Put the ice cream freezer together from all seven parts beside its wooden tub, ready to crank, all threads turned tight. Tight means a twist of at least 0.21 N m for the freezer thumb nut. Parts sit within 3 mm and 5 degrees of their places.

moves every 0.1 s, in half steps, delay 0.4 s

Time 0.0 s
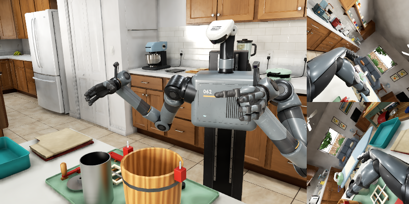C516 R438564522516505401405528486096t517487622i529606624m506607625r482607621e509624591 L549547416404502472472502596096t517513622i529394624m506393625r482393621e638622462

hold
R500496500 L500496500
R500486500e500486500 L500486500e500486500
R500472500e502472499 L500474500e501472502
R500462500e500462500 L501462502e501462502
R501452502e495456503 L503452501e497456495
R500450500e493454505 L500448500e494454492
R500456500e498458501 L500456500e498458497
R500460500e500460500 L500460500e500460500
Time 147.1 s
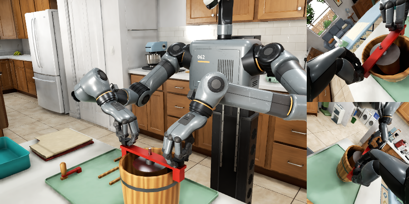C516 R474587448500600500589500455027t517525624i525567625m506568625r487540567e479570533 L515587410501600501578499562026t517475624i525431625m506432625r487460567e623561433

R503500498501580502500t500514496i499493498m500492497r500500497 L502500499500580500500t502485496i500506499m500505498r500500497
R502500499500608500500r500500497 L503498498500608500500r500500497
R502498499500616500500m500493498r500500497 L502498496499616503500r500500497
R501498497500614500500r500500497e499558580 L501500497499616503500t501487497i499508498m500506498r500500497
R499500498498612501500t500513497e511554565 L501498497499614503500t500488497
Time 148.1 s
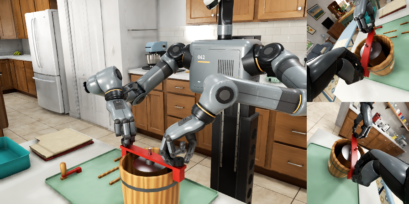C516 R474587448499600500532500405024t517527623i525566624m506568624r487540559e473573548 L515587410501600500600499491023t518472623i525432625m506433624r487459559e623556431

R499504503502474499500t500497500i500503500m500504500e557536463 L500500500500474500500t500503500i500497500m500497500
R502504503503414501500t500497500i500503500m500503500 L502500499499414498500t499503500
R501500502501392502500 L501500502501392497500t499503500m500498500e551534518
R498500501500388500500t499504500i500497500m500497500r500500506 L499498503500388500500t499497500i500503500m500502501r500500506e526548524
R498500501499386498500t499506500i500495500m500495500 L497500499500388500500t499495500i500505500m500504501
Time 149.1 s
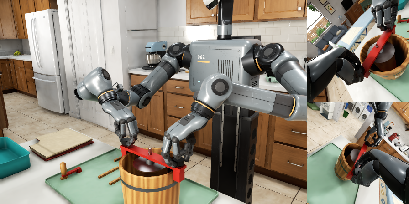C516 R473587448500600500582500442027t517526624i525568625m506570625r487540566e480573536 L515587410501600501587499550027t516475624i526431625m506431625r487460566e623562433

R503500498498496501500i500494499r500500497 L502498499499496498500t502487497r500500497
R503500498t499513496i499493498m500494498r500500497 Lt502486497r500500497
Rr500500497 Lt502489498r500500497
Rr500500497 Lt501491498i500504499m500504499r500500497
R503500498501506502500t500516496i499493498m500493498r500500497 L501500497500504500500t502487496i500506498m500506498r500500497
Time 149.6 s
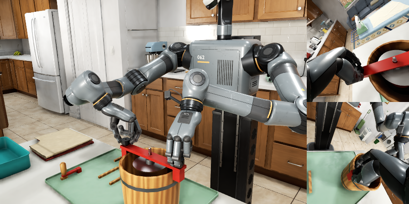C516 R473587448500600500600500500024t519528623i525566624m506568624r487540564e476554524 L515587410500600501541499591024t516474623i525433624m506433624r487459564e612567435

R503500498501528502500t501525492i499489497m500489496 L501500497500528500500t502482495i499509498m500508497
R503500498501552502500t502527491i499488497m500488496r500501498 L502500499499554503500t502479494i499509498m500509497r500499498
R502500496498564501500t502527490i499487496m500487495 L502498499499564503500t502476492i499510497m500509496r500499498
R502500496498568501500r500501499 L502498496501566502500t503474491i499512497m500511496
R501500497500568500500r500501499 L501500497501566502500t503473490i499513496m500512495r500499499
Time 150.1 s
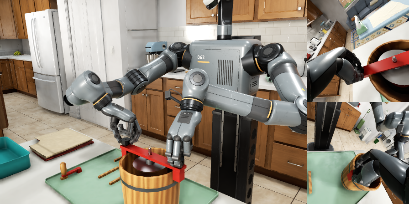C516 R473587448500600500600500496023t518528623i525565624m506568624r487540559e476554524 L515587410501600500545499590023t517474623i525433624m506434624r487459559e612567435

R499500496500568500500 L501498497499568503500
R499500496500566500500 L501498497499568503500r500499499
R498500497498566501500e503534544 L501498497498566501500t502474491
R498498497498568501500 L501498497500566500500
R498498497500568500500 L501498497501566502500
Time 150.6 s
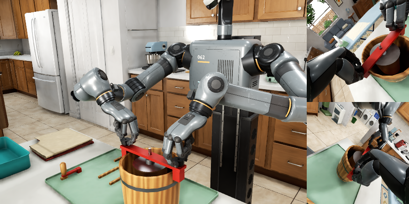C516 R474587448500600501580500440021t518529623i525565624m506568624r487542557e473565537 L515587410501600500588499548022t517472623i525433625m506434624r487458557e622563434

R496498498500566500500 L499498498501568502500
R496498498498566501500 L499498498499568503500
R496500498498560501500e518526509 L499498498499560503500
R497498499499554503500e571562476 L500498500500554500500
R496498501501544502500t501515496i499493498m500492498e594570460 L498498501500542500500t501486496i499508498m500507498
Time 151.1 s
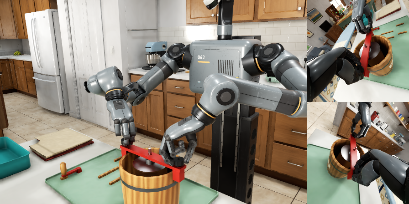C516 R474587448500600501530501405021t518529623i525565624m506568624r487542557e473573548 L515587410500600500599500487022t517471623i525432625m506433624r486457556e622558432

R494500502500524500500t500501500i500499500m500499500 L500498500501522502500t500499500i500501500m500501500
Rt500499500i500501500m500501500 Lt500501500i500499500m500499500
R495500503t500499500i500501500m500502500 Lt500502500i500499500m500499500
Rt500499500i500501500m500502500 Lt500502500i500499500m500499500
Rt499498500i500502500m500502500 Lt500502500i500498500m500498500
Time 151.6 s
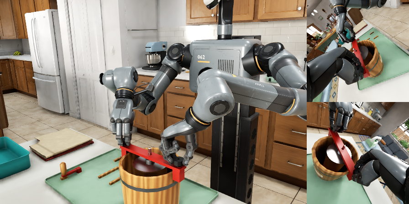C516 R475587447500600500484500401022t518528623i525565624m506568624r487542557e485585546 L516587409500600500582500443023t517472623i525432625m506433625r486457556e612555430

Rt499493500i500505500m500505500r500499503 Lt500506500i500495500m500495500r500501503
Ri501506500m500503500r500499505 L498500501t500505500m500495499r500502506
Rt499496500m500501500r500498506 Li500499500m500498500r500502508
Ri500501500r500499506 Lr500501506
R503500501500478500500 L502500499499478498500r500500504
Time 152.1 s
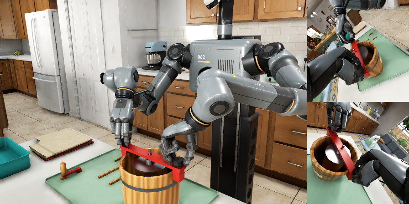C516 R474587448500600500482500402029t518525624i526569625m506572624r487542557e487585546 L515587409500600500581501442029t517475623i526429625m506430625r486457556e611555430

R501500502500432500500r500500503e487486487 L502500499499430498500
R498500501500400500500 L501500502501398497500r500500502
R500498500499390498500 L501498502502390499500
R498498501499390498500t500505500i500496500m500496500 L498500501500388500500t500496501i499505500m500505500e529522514
R497500499500388500500t500511500i499490500m500490500 L497502502499386498500t500491501i499511500m500511500
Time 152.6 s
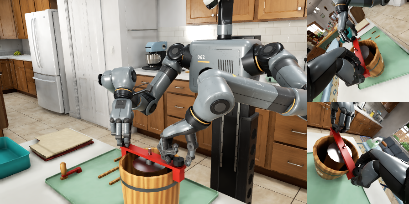C516 R474588448500600500496500400038t517520624i526574625m506574624r487540565e486585546 L515587409501600500589499454036t517480623i526427625m506427625r487459565e613555430

R501500497498386501500t500503500i500499500m500499500 L497502502499384498500t500498500i500502500m500502500
R502502499498388501500t500511498i500495499m500496499r500501499e476400434 L498502501499386498500t501491497i500504498m500503498r500500498
R500500500500404500500t501520494i499492498m500492497r500500497e485402442 L500500500499402498500t502481494i499508497m500506496r500500497
R494500499500452500500t502530489i499486496m500487495 L502498499499448498500t503473491i499513496m500512495
R502500496500498500500t501526490r500500497 L501498497499496498500t503475492r500500497
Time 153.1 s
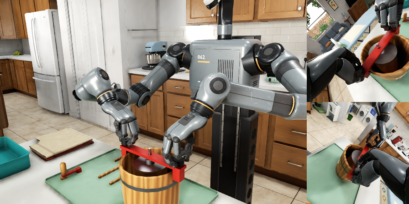C516 R474587448500600500585501448026t517526624i525567625m506568625r487540567e479571535 L515587410501600501583499555026t517475624i525432625m506433625r487459567e623560433

R505500497500534500500t501526491i499488497m500485495r500500497 L502498499500534500500t504474491i499514496m500512496r500500497
R503500498500558500500i499489497r500500497 L502498499498558501500r500500497
R502500496499566503500r500500497 L501498497498566501500t503475492i499513496m500511496r500500497
R502500496499568503500r500500497 L501498497500566500500
R501500497500568500500 L501498497501566502500t502474491i499514496r500499497
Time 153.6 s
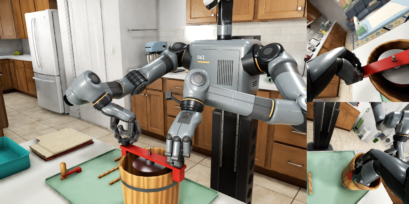C516 R473587448500600500600500497021t519529623i525564624m506568624r487540563e476555524 L515587410500600500544500590023t516473623i525434624m506435623r487459564e613565434

R499500496500568500500r500501498 L501498497501566502500
R498500497498566501500 L502498496501566502500r500499498
R498500497498566501500e507534542 L501498497499566503500
R498500497500568500500t501525491r500501499e515538533 L501498497498566501500
R496500498500570500500 L501498497500568500500m500512495r500499499
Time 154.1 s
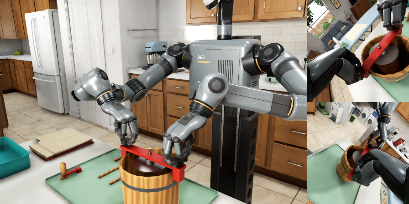C516 R474587448500600501578500438021t518529623i525564624m506568624r487540559e473567537 L515587410500600500589500545022t517473623i525433624m506435624r487459558e623561433

R496500498500568500500 L501498497501568502500
R496500501498566501500 L501498497501564502500
R496498501499560503500e520524508 L500498500500558500500
R497498499499552503500e570556474 L500498500500554500500
R496500501500538500500e577554467 L500498500500538500500
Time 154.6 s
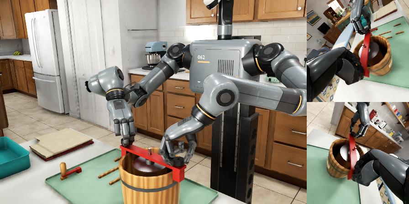C516 R474587448501600500527500404021t518529623i525564624m506568624r487542557e475575548 L515587410500600500599500484022t517472623i525433625m506434624r486458557e622556431

R495500503
Rt501521493i499492497m500487495r500501499 Lt501478493i499514496m500511496
Rt501523492i499490497m500486494 Lt502476492i499516495m500512495
R498500501500500500500t501524492m500485494 Lt501477492i499515495
Lt501479493i499513496m500510496
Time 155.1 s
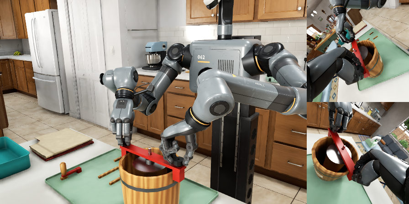C516 R475587447501600500484500401021t518529623i525564624m506568625r487542557e486585546 L515587409500600500582500442022t517472623i525432625m506434624r486457556e612554429

hold
hold
hold
R500500500500500500500
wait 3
R495500503t501515496i500494498m500491497 Lt500487497i499508498m500506498
R493500505501494502500t500503500i500499500m500498500 L500498500500492500500t500498500i500501500m500501500
R493500505501456502500t500499500i500501500m500501500 L500498500500454500500t500501500i500499500m500499500
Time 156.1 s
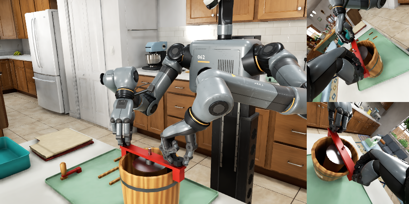C516 R475587447501600500484500401021t518528623i525564624m506568624r486543556e487585546 L515587409500600500582500442022t517472623i525433624m506434624r486457556e612554429

R495500506500414500500t499499500i500501500m500501500 L499498498499412498500t500501500i500499500m500499500
R495500503499396498500t499498500i500501500m500502500 L500500500501394497500t500502500i500499500m500499500e556532518
R496502501499390498500t498503499i500499500m500499500r500498507 L500500500502390499500t500498500i500502500m500501500r500502507e535544522
R497502499500388500500t500515496i499493498m500493498r500497509 L500502500500386500500t501487497i499507498m500507498r500502509
R500500500500388500500t501525492i499488497m500488496r500499505 L500502500499384498500t502477493i499512497m500511496r500501505
R502498499499386498500t502529490i499485496m500487495r500501498e477404431 L498500501499384498500t504472490i499515496m500513495r500499498
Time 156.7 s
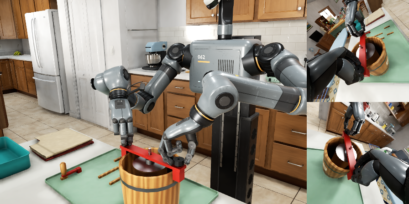C516 R474587448500600501527501404026t519526624i525567625m506570625r486543556e484583545 L515587409501600500599499483027t517474623i526430625m506432625r486457556e619555430

R502498499499390498500r500500497e483392432 L497500502499388498500r500500497
R501498497500426500500t503529489i499488496r500500497 L496500501499422498500i499514496r500500497
R502498499500474500500t503530489r500501497 Lt506472490m500510496r500500497
R504498499498516501500t503529489r500501497 L500500500500516500500
R503498498498546501500 L500500500500550500500r500499498
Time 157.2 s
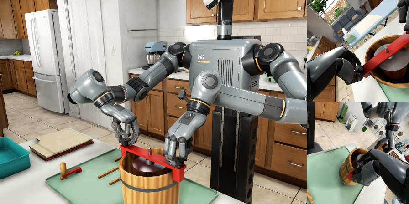C516 R473588448500600500597500477022t517528624i525565624m506567624r487541561e477564530 L515587410500600500561500579022t515473623i525433624m506436624r487459562e619565434

R503498498500560500500 L499500498500564500500
R503498498500564500500r500501499 L499500498500566500500
R503498498499550498500 L500498500501552502500t506472490r500499499
R502498499499532498500 L498498501501534502500
R501496497500522500500 L498500501500524500500t505477493i499512497m500508497r500499499
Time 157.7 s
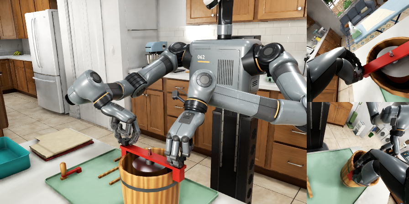C516 R473588448499600500597501477022t517528623i525565624m506568624r487542557e475558527 L515587410500600500561500579022t515472623i525432624m506436624r487458558e616566435

R501496497500522500500 L498498501500522500500m500507497
R501496497500522500500 L498498501500522500500t504475491i499513496m500509496
R501498497498522501500 L498500501501524502500t504472490i499515496m500510496
R501498497498536501500 L498500501501538502500
R500496500500552500500 L499500503500554500500
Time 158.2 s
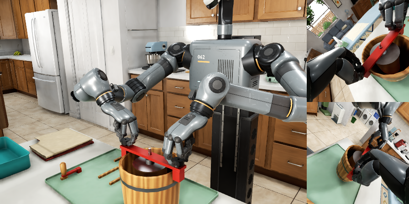C516 R474588448500600501582500443022t517528623i525565624m506568624r486543557e474566537 L515587410501600500587500550022t517472623i525432625m506436624r486457557e622563434

R499496498500560500500 L499500503500564500500t504478493i499513496m500508497
R499498498498564501500e511532531 L499500503501566502500
R499496498498564501500 L499500503499566503500t504476492i499514496m500509496
R497496499500564500500 L499500503498566501500t505473490i499516495m500511495
R497496499500560500500 L501500504500562500500
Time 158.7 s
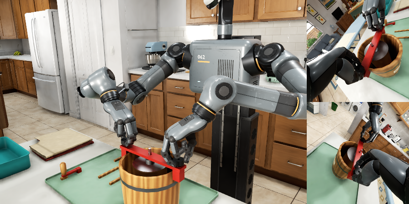C516 R474588448500600501557501418022t517529623i525565624m506568624r486543557e473571543 L515587409501600500599499515022t517472623i525431625m506435624r486457557e624560433

R497496499498554501500e526528499 L501498504500558500500
R498496501499542503500t502517495i499492498m500493498e559550477 L501498504500546500500t503483495i499510497m500506497
R497498502501524502500t500503500i500499500m500499500 L503500505500524500500t500497500i500502500m500501500
Rt500499500i500501500m500501500 L503500505t500501500i500499500m500499500
Rt500499500i500501500m500501500 Lt500501500i500499500m500499500
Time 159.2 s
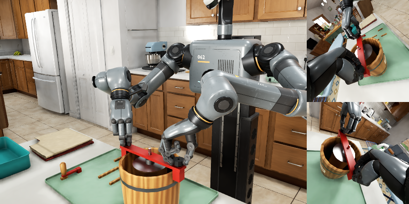C516 R474588447500600500502500400022t518529623i525565624m506568624r486543557e475577551 L515587409500600500590500455022t517472623i525431625m506435624r486457557e616556430

Rt500499500i500502500m500502500 Lt501502500i500498500m500498500
Rt500498500i500502500m500502500 Lt501502500i500497500m500498500
Rt499493499i500505499m500506499r500499503 Lt501505500i500496500m500494500r500501503
Rt499494500i501505500m500504500r500499505 Lt501506500i500498500r500502506
Rm500502500r500499505 Lt500503500r500503507
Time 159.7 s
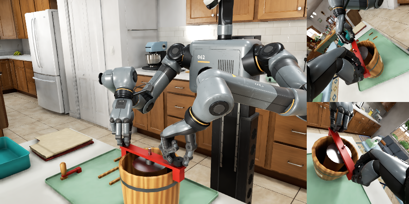C516 R474587447500600500486500401026t518526624i525568625m506570625r486543557e483583548 L515587409499600500581501442026t516474623i526430625m506433624r486457557e611555430

Rt500499500i500501500m500498500r500499505 Lr500502506
R500500500500482500500r500499505 L500500500502482499500r500501504
R501500502500438500500r500499504e492488488 L501500497501436497500
R501498502500404500500 L502500499499400498500
R501498502499394498500 L501498502499388498500r500500501
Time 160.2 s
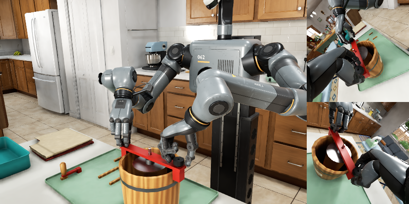C516 R474587448500600500486500401038t517520624i526574625m506575625r487542562e483583548 L515587410500600500581500442037t517480624i526426625m506427624r487459563e611555430

R498500501499394498500t500503500i500497500m500496500r500500501 L499498503500388500500t500496500i500505500m500504500
R497502499500392500500t500509500i499491500m500491500e486440434 L497500502500388500500t500490500i499511500m500509500e502530513
R499500498500390500500t500501500i500499500m500499500 L498502501499386498500t500498500i500502500m500501500
R503500498500388500500t500507498i500498499m500498498r500500498e485402428 L497502499499384498500t501492498i500504498m500502498r500500499
R500500500497404499500t501516495i500495498m500494497r500500497e485402440 L500500500499398498500t502483495i499508497m500505497r500500497
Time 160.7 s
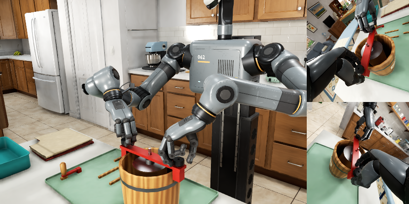C516 R474587448500600500556500417037t517520623i526573624m506573624r487540566e479577543 L516587409501600500599499513036t517480624i526427625m506427625r487460566e623557431

R494500499497448499500t502528491i499489497m500489496r500500497 L500498500499442498500t503473491i499512496m500511496
R499498498500492500500t501525492r500500497 L497498499499490498500r500500497
R503498498501530502500t501524492i499491498m500487496r500500497 L500498500500532500500t505473491i499514496m500510497r500500497
R505500497499554503500t501525492r500500497 L502498499499558503500r500500497
R503500498499564503500i499491498m500486496r500500497 L499498498498566501500t505474491m500509497r500500497
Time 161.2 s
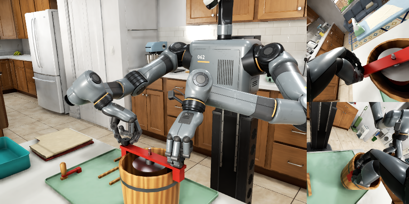C516 R473587448500600500600500498024t519527623i525566623m506567623r487540565e476556525 L515587410500600501543500590023t515473623i525432624m506434623r487460565e614565434

R501500497500566500500t501526491r500500497 L499498498500566500500t504476492i499513497r500500497
R501500497500566500500 L499498498501566502500t504474491i499514496
R501500497500566500500m500486495r500501498 L500498500499566503500t504474491r500499498
R499500498500566500500 L500498500499566503500
R499500498498564501500 L500498500501566502500m500510496r500499499
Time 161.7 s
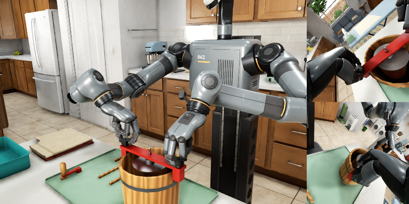C516 R474587448500600500592500461021t519528623i525564623m506567624r487540560e473561532 L515587410501600500575500566022t516473623i525433624m506435623r487460560e620563434

R497500499498564501500m500486494r500501499 L500498500500566500500
R497500499500564500500e507526532 L500498500500566500500r500499499
R496500501500564500500 L500498500500564500500
R496500501500564500500 L501498502498564501500
R497500499501560502500e512518511 L501498502499560503500
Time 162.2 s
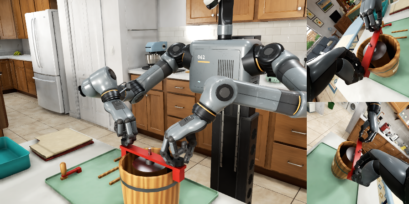C516 R474587448500600500553500415021t519528623i525564624m506567624r487541558e472570545 L515587410500600500600500509022t516472623i525432625m506435623r487459558e624558432

R497498499499554503500e561558480 L501498502500554500500
R495500503501538502500e573562469 L502498503500538500500t503480494i499513497m500508497r500499499
L502498503500516500500t503484495i499511497m500507498
R496500505501504502500 Lt503481494i499513496m500508497
L501498504t504479493i499515496m500510496
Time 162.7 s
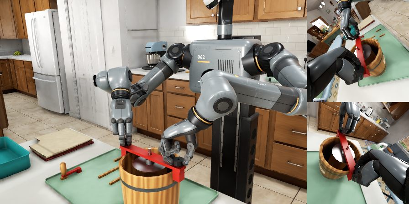C516 R474587447500600500504500400021t519528623i525564624m506567624r487542557e474575551 L515587409500600500590500457022t516472623i525432625m506435623r487458557e616555430

R499498503500500500500 L499498503500500500500t504476491i499516495m500511495
hold
hold
hold
hold
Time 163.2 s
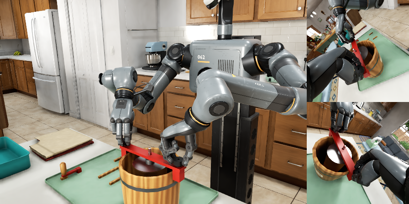C516 R474587447500600500487500401021t519529623i525564624m506567624r487542557e483583547 L515587409500600500581500442022t516472623i525432625m506434624r486457556e612554429

R499498503
hold
Rt500525491m500485494r500501499
hold
Rt500515496i500494499m500491497 Lt502485496i499509498m500506498
R496500505t500503500i500499500m500498500r500499501 Lt500497500i500502500m500501500
R495500506500484500500t500499500i500501500m500501500 L502498503499482498500t500501500i500499500m500499500
R495500506501442502500t500499500i500501500m500501500 L501498502501440497500t500501500i500499500m500499500
R496502505501408502500t499498499i500501499m500501499 L501500502501404497500t501501500i500498500m500499500
R497502502500396500500t499498500i500501500m500502500 L501500502499390498500t501502500i500498500m500498500e554534519
R498502501499394498500t498506499i500498500m500498500r500498509 L500500500499388498500t501495499i500504499m500501500r500503511e527546522
R500500500499390498500t500517496i499492498m500492498r500498507 L499500498500386500500t502484496i499510498m500507498r500503508
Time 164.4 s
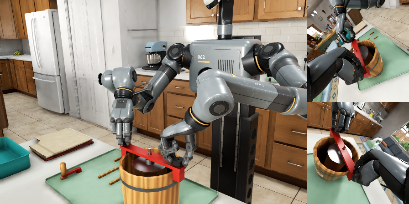C516 R474587447500600500489500401023t519527624i525565624m506569624r486543557e483583548 L515587409500600500582500443024t516474623i525431625m506434624r486457556e613554429

R500500500500388500500t501526492i499487497m500487496r500500503e492428425 L498500501499384498500t503474492i499514496m500512496r500501503
R502500499500388500500t502527490i499487496m500488495r500500497e493410422 L498500501499384498500t504472491i499514496m500512496r500500497
R502498496500400500500m500488496r500500497e492402432 L497500499497394499500
R501498497500442500500t502527490i499490497r500500497 L497498499497438499500r500500497
R503498498500488500500r500500497 L497498499498484501500m500509496
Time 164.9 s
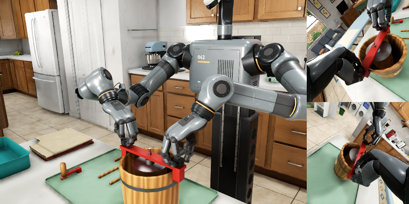C516 R474587448500600500577500437024t518528623i525567624m506569624r487540563e477571537 L515587410501600501591499541025t516473623i525431624m506433624r487460563e623562433

R505498497500528500500r500501497 L499498498498526501500t507472490r500499498
R505498497500548500500 L499498498498550501500
R505498497498542501500 L499498498500546500500
R505498497498530501500r500501499 L499498498500532500500t506473490r500499498
R502498496500524500500 L497498499499524503500
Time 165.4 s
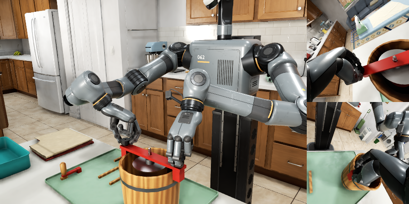C516 R473587448500600500600500499021t518529623i525564624m506568624r487541560e476554524 L515587410500600500542500591022t514473623i525433624m506435624r487460560e612567435

R502498496500524500500 L497498499499522503500
R502498496500524500500 L497498499498524501500
R502498496500526500500 L497498499500528500500
R502498496498542501500 L497498499501544502500
R502498496498558501500 L497498499499560503500
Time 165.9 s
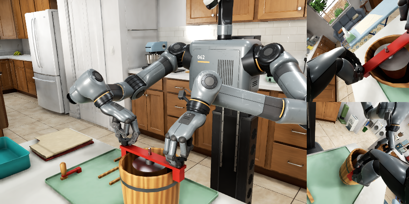C516 R473587448500600500594500466021t518529623i525565624m506568624r487542557e474561531 L515587410500600500571500571022t516472623i525432624m506435623r487458557e619565434

R501498497498564501500e503538544 L498498501499566503500
R501498497499566498500 L498498501501566502500
R501498497499566498500e508532536 L498498501501566502500t503474491i499515496r500499500
R499498498498566501500e513530530 L497498502499566503500
R497498499498566501500 L499498503498566501500
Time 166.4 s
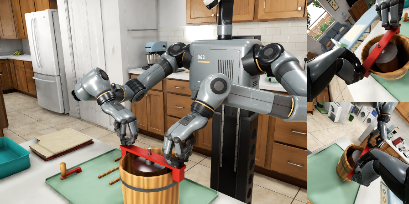C516 R474587448500600501577501436021t518529623i525565624m506568624r487542557e473568539 L515587410501600500591499541022t517472623i525431624m506434623r487458556e623562434

R496498498498564501500 L499498503500564500500
R497498499500560500500 L498498504500560500500
R497498499498554501500t501525491i499490497r500501500e536536492 L499498506500556500500t504477492
R496498501498540501500t500512497i500495499m500494498e557548478 L501498504500540500500t502488497i499507498m500505498
R497498502500520500500t501500500i500501500m500499500r500499500 L501498504500518500500t500499500i500499500m500499500
